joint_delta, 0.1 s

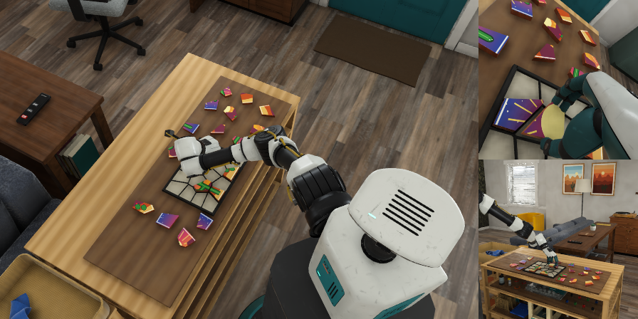R joints -17 54 67 33 -87 137, 123 -696 58, -1 -2 -100, -86 -50 2, 46, tips 15 14 124, 24 77 125, 6 73 125, -10 43 56, -22 42 51. Torso joints 449. Base. Camera 359 170 1428, -21 -50 -84, -93 37 2

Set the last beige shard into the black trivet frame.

R505499493503502492486t500512499i499495500m500493498r500500500l501499500 B500500500
